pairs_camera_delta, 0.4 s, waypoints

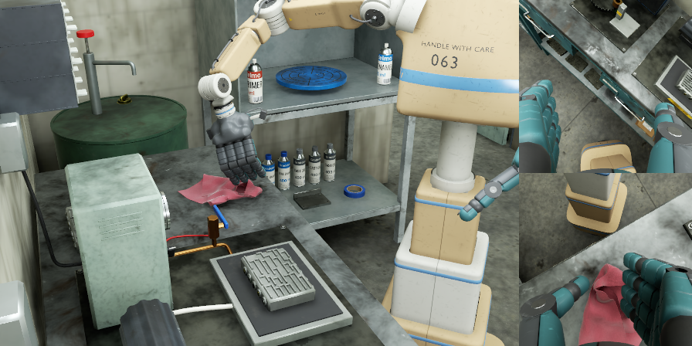R -30 -16 1756, 37 86 35, -17 43 -89, 53, tips 0 -40 181, 43 38 184, 14 38 184, -14 38 184, -43 38 184. L 491 107 1106, -39 92 0, -87 -37 33, 156, tips 0 97 180, 43 -93 183, 14 -93 183, -14 -93 183, -43 -93 183. Camera 837, -2 -90 -44

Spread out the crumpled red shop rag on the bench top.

R: position x=-64 y=+0 z=+4 rotation rx=+5.6 ry=+10.0 rz=+7.6 grip=+3 thumb thumb_x=+0 thumb_y=-2 thumb_z=+0 index index_x=+0 index_y=+1 index_z=+0 middle middle_x=+0 middle_y=+1 middle_z=+0 ring ring_x=+0 ring_y=+1 ring_z=+0 little little_x=+0 little_y=+1 little_z=+0 | L: position x=+0 y=+0 z=+0
